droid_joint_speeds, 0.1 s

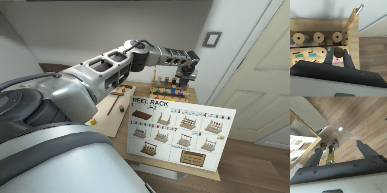R joints 100 71 -93 114 -84 95 -136, 386 -314 264, 0 0 -100, 0 -100 0, 110. L joints 91 18 -109 48 84 -59 50, 683 204 177, 41 10 -91, 25 -97 1, 28. Torso joints 474. Base. Head 40 43. Camera 103 54 552, 56 47 -68, 64 -77 0

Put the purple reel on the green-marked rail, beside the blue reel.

[0.00, 0.00, 0.00, 0.00, 0.00, 0.00, 0.00, 0.00, 0.00, 0.00, 0.00, 0.00, 0.00, 0.00, 0.00, 1.00, 0.000, 0.000, 0.000, 0.00, 0.00, 0.00]
